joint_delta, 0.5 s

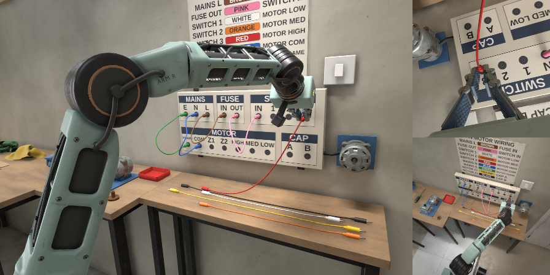R joints 25 16 0 76 38 36 -45, 713 -206 279, 86 0 -50, 0 100 0, 11. Torso joints 89. Base. Camera -86 -352 412, 83 50 -23, 50 -86 -6

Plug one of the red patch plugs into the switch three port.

R498518505483505487497489
